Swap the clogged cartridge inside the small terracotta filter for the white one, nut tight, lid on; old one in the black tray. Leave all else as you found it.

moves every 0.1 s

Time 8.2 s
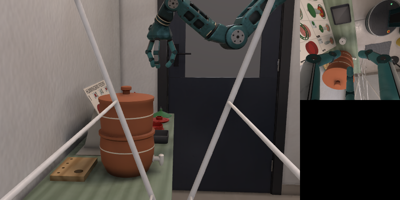C509 R510516551500600501571500430049t500465652i528516651m472516651e579491548

R478482463499475500500
R482496469500480500500
R489509479500487500500
R495512490499493500500
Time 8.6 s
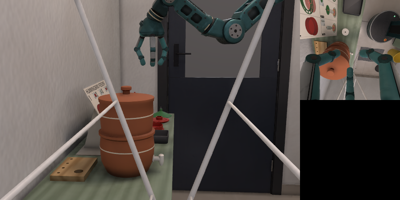C509 R502514537501600501590500455055t500464652i531518652m469518652e574486544

R499507497
hold
hold
hold
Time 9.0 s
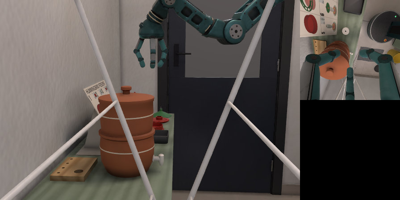C509 R502515537500600500590500456055t500464652i531518652m469518652e575486544

B502500505
B509500517
B518501534
R497501499 B525501549
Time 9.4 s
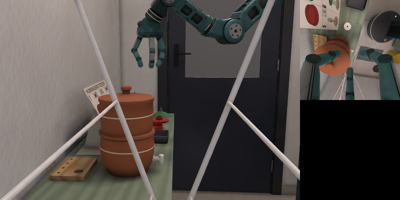C509 R499514527500600499593500463055t500464652i531518652m469518652e572486540

R496502497 B530502558
B533502565
B535502567
B533502563
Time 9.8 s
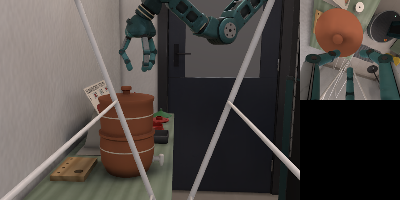C509 R493515496501600500598499482055t500464652i531518652m469518652e563486524

B529502556
B523501544
B515501528
R501499502 B506500513
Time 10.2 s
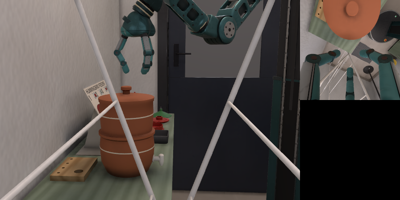C509 R492515476501600500600499493055t500464652i531518652m469518652e558486511

R502499504
R502498504
hold
hold
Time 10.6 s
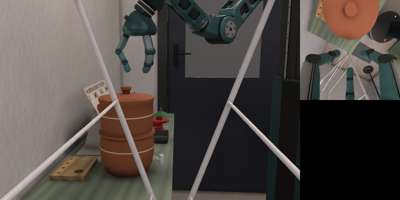C509 R493515478500600500600500493055t500464652i531518652m469518652e558486511

hold
hold
hold
hold
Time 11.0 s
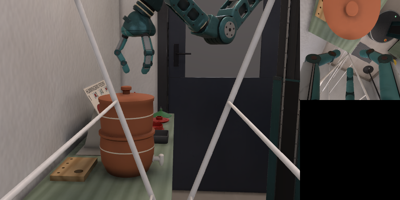C509 R492515477501600500600499493055t500464652i531518652m469518652e558486511

R497492511500502500500
R491485523500505500500
R485482534500508500500
R482484543500510500500
